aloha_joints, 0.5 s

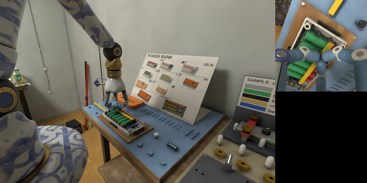R joints -56 23 -34 123 19 39 -3, 394 168 909, 0 -1 -100, 98 21 0, 5, tips 0 -11 132, 9 5 132, -9 5 132. Torso joints 530. Base. Camera 197 -349 1184, 48 81 -33, 86 -51 -1
[-0.980, 0.403, -0.589, 2.143, 0.339, 0.685, -0.049, 0.04, 0.000, -0.011, 0.132, 0.009, 0.005, 0.132, -0.009, 0.005, 0.132, 0.530, 0.000, 0.000, 0.000]

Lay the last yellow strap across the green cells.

[-1.227, 0.500, -0.562, 2.009, 0.381, 0.733, 0.251, 0.18, 0.000, -0.020, 0.133, 0.018, 0.010, 0.132, -0.018, 0.010, 0.133, 0.530, 0.000, 0.000, 0.000]
